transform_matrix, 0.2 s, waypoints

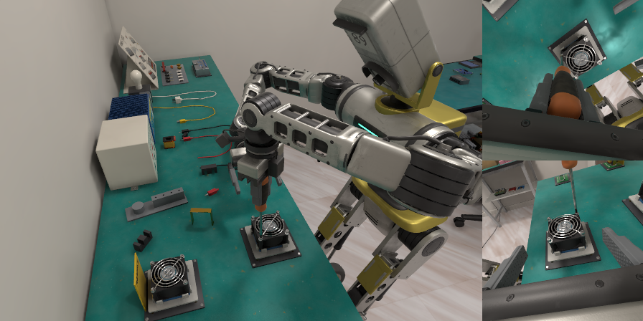R 382 -81 125, 11 92 -38, 99 -12 0, 110. L 433 49 218, 0 0 -100, -82 -57 0, 29. Base. Camera 649 517 694, -28 -76 -59, -93 37 -3
right matrix: 0.049 0.992 0.113 0.382 0.374 -0.123 0.919 -0.081 0.926 -0.003 -0.377 0.125; gripper: 0.110
left matrix: 0.571 -0.821 -0.001 0.433 -0.821 -0.571 0.004 0.049 -0.004 -0.001 -1.000 0.218; gripper: 0.029
base: 0.000 0.000 0.000

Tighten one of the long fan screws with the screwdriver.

right matrix: 0.050 0.992 0.113 0.382 0.373 -0.123 0.919 -0.081 0.926 -0.004 -0.377 0.125
left matrix: 0.140 -0.990 0.001 0.433 -0.990 -0.140 0.004 0.050 -0.004 -0.002 -1.000 0.215; gripper: 0.000
